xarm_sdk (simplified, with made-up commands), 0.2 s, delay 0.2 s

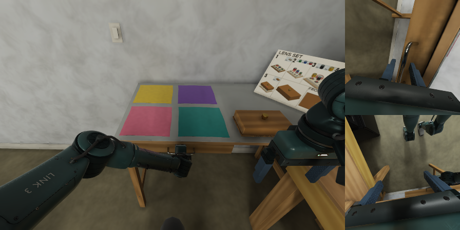R 297 -251 1071, 0 -1 -100, 0 100 -1, 110. L 583 -35 781, 76 -2 -65, 65 -2 76, 37. Base. Head 0 38. Camera 116 0 1384, 79 0 -61, 0 -100 0
right.set_servo_cartesian([297.1, -250.6, 1070.6, -179.5, -0.1, 180.0])
right.set_gripper_position(850)
left.set_servo_cartesian([582.7, -35.4, 781.1, 130.5, -0.1, 88.6])
left.set_gripper_position(285)
base.move(0.0, 0.0, 0.0)
head.move(0.0, 37.9)

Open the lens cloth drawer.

left.set_servo_cartesian([582.7, -34.4, 781.1, 130.5, -0.1, 88.6])
left.set_gripper_position(0)
base.move(0.1, -0.1, 0.0)
head.move(0.1, 37.9)
